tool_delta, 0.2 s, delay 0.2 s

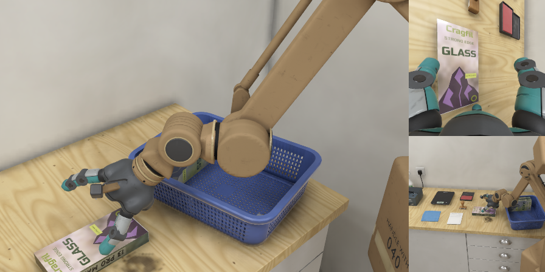R -181 544 616, -68 73 3, -25 -26 93, 131, tips 0 -76 119, 66 38 120, -66 38 120. Camera 625, 0 53 85, 100 -1 0

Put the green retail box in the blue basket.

R514490508520508471501t500500500i499500500m500500500
